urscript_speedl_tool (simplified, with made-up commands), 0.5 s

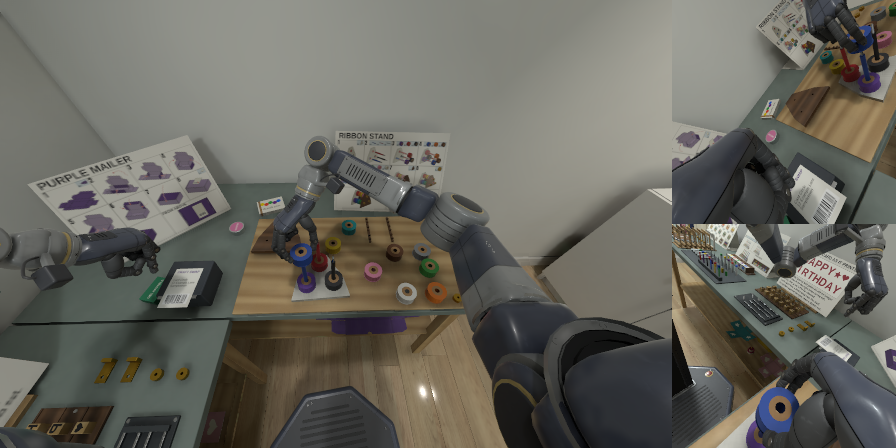R -88 452 325, 16 94 -29, -88 0 -48, 47, tips 15 14 124, 24 76 125, 6 76 125, -10 42 56, -22 41 51. L -405 429 262, 1 100 0, -44 1 -90, 0, tips 21 -44 80, 18 -48 124, 6 -44 75, -10 -40 66, -23 -38 59. Base. Camera 640, 0 73 68, 100 0 0

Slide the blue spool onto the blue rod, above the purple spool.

right: speedl(in_tool([-0.018, 0.001, 0.053, -0.02, -0.03, -0.01]), a=5)
right: rq_move(169)
right: set_thumb([0.000, 0.000, 0.000])
right: set_index([0.000, 0.000, 0.000])
right: set_middle([0.000, 0.000, 0.000])
right: set_ring([0.000, 0.000, 0.000])
right: set_little([0.000, 0.000, 0.000])
left: speedl(in_tool([0.000, 0.000, 0.000, 0.00, 0.00, 0.00]), a=5)
left: rq_move(255)
left: set_thumb([0.000, 0.000, 0.000])
left: set_index([0.000, 0.000, 0.000])
left: set_middle([0.000, 0.000, 0.000])
left: set_ring([0.000, 0.000, 0.000])
left: set_little([0.000, 0.000, 0.000])
set_base([0.000, 0.000, 0.000])
